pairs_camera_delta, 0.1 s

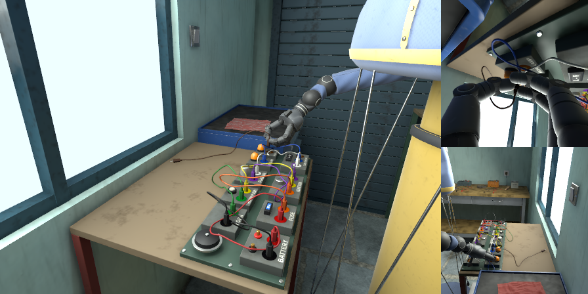R 209 -20 1116, -70 71 -5, 48 42 -77, 0, tips 0 -10 159, 15 1 158, -15 17 163. Base. Camera 453, 1 -93 -36

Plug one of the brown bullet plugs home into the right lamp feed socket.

position x=+3 y=+6 z=-5 rotation rx=+0.2 ry=+0.1 rz=-0.1 thumb thumb_x=+0 thumb_y=+11 thumb_z=-7 index index_x=+0 index_y=-3 index_z=-2 middle middle_x=+0 middle_y=-16 middle_z=-8 | base forward=+0 left=+0 turn_left=+0.0
